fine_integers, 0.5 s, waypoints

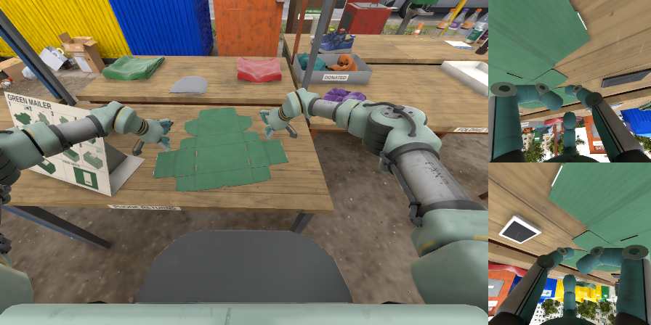R 739 -103 863, 46 31 -83, -33 93 16, 9, tips 0 0 147, 16 10 108, -17 9 108. L 662 330 869, 53 -16 -83, 3 99 -17, 10, tips 0 0 147, 17 -10 108, -16 -9 109. Base. Head 0 50. Camera 104 2 1383, 64 0 -77, 0 -100 0
73930,-10325,86344,-3815,25564,3386,945,0,-20,14689,1618,986,10790,-1654,941,10831,66248,32998,86857,-236,25719,-2268,953,0,3,14657,1678,-952,10848,-1644,-948,10850,0,0,0,12,8715

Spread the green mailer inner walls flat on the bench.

73922,-10304,86410,-3820,25559,3388,831,0,-30,14693,1624,995,10781,-1664,942,10823,66786,32943,86477,-253,25687,-2232,959,0,13,14660,1697,-953,10898,-1651,-953,10928,30,32,-2,21,8714
